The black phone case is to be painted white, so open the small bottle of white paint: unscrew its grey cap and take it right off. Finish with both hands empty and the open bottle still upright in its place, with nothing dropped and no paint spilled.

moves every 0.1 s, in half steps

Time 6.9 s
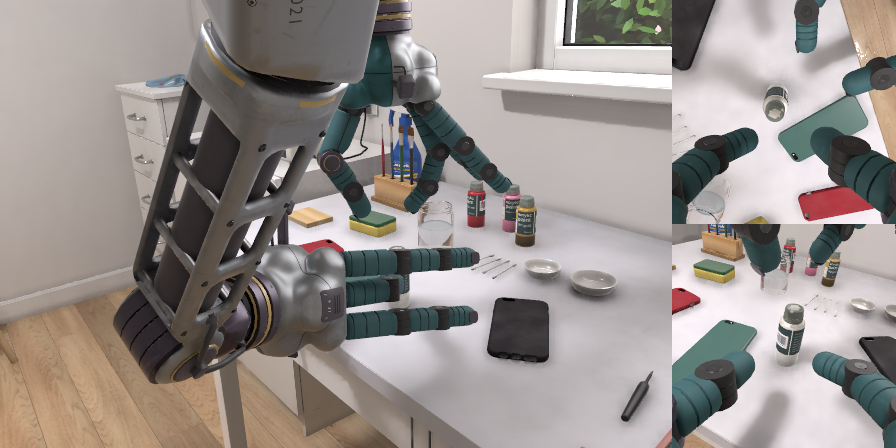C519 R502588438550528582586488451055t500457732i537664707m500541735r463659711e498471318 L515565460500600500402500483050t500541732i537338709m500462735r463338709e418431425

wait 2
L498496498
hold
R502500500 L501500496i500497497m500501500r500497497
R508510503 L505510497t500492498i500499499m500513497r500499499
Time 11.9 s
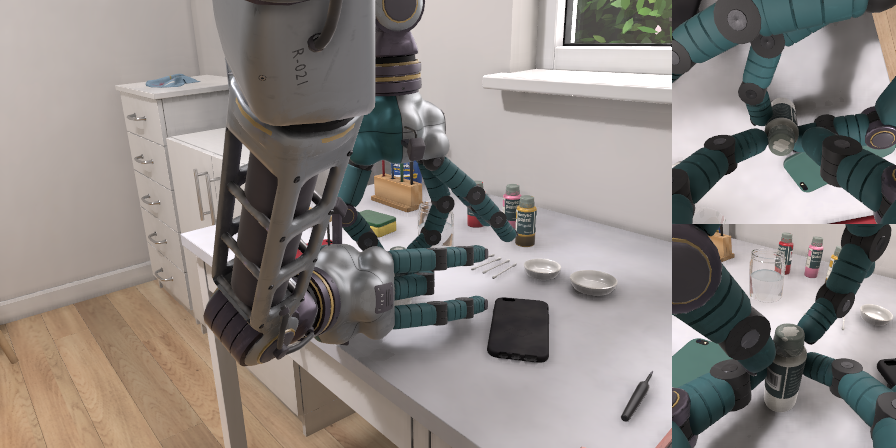C519 R517596457550527582586489451027t500472731i537626731m500527733r463625732e492480325 L518585459500600500402500483033t500532731i537338708m500471733r463338708e423447424

Lt500497501m500496502
hold
Lt500496500m500498500
Lt500495500
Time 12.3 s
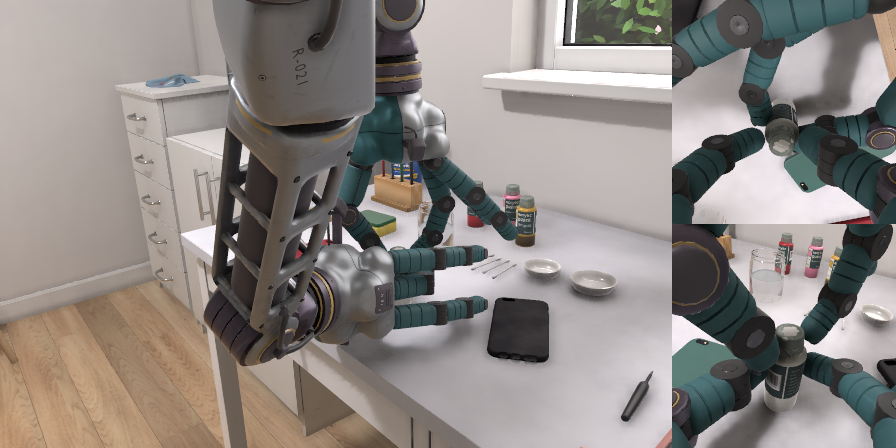C519 R517596457550527582586489451027t500471731i537625733m500527733r463625732e492480325 L518585459500600500402500483032t500529732i537336706m500468735r463336706e423447424

Lt500495500
Lt500495500
Lt500495500
Lt500494498i500502502m500510497r500502502
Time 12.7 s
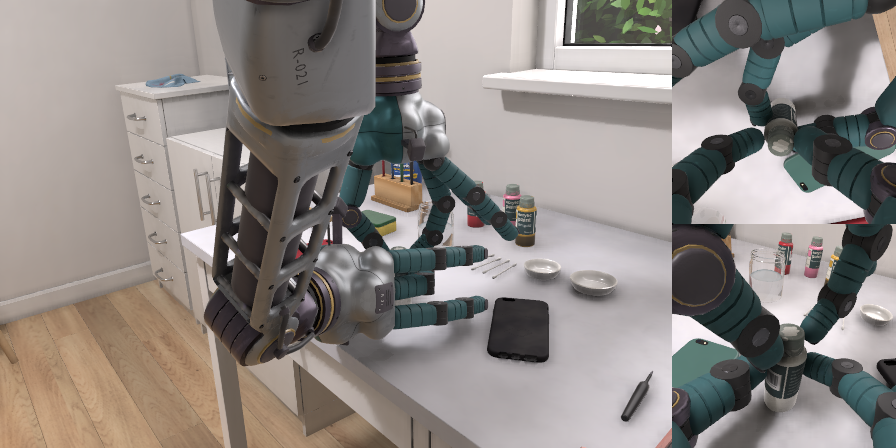C519 R517596457550527582586489451027t500472731i537625733m500527733r463625732e492480325 L518585459500600500402500483027t500524732i537336707m500469735r463336706e423447424

Lt500483493i500509507m500528490r500509507
Lt500473486i500510508m500543480r500510508
Lt500470485i500510508m500545478r500510508
Lt500468485i500510507m500546478r500510507
